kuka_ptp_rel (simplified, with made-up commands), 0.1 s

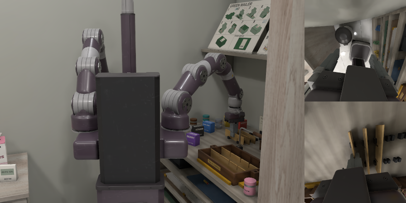R joints 45 49 14 75 0 42 -65, 404 -529 35, -1 1 -100, 34 -94 -1, 3. L joints -4 26 5 113 0 36 4, 431 162 133, 0 0 -100, 0 -100 0, 94. Torso joints 722. Base. Camera -1270 -67 605, 97 -2 -22, -2 -100 -1

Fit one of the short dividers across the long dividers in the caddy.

R: PTP_REL {A1 -0.08, A2 -2.03, A3 -0.37, A4 0.98, A5 -0.22, A6 1.40, A7 0.44}
R: GRIP(0.0)
L: PTP_REL {A1 0.03, A2 -0.03, A3 0.01, A4 0.03, A5 0.02, A6 -0.02, A7 -0.05}
